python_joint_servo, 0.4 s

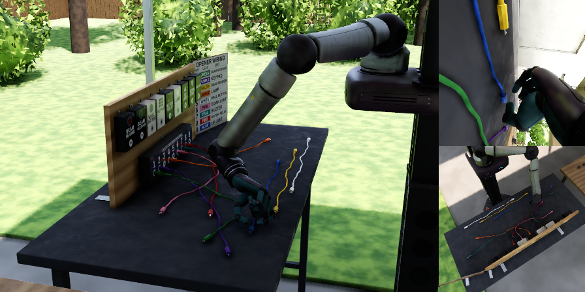R joints -54 94 -34 72 -81 -91 -45, 350 391 20, -4 78 -63, -100 -4 1, 11, tips 17 29 107, 17 66 108, 7 44 74, -10 40 66, -22 39 60. Torso joints 905. Base. Camera 82 1642 645, 26 -92 -31, -96 -27 0
arm.servo_j([-0.937, 1.640, -0.593, 1.258, -1.413, -1.597, -0.791])
arm.gripper.move(0.011)
arm.move_thumb(0.017, 0.029, 0.107)
arm.move_index(0.017, 0.066, 0.108)
arm.move_middle(0.007, 0.044, 0.074)
arm.move_ring(-0.010, 0.040, 0.066)
arm.move_little(-0.022, 0.039, 0.060)
torso.move(0.905)
base.move(0.000, 0.000, 0.000)

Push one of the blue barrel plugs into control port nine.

arm.servo_j([-0.922, 1.684, -0.581, 1.214, -1.400, -1.578, -0.804])
arm.gripper.move(0.012)
arm.move_thumb(0.017, 0.028, 0.107)
arm.move_little(-0.021, 0.039, 0.060)
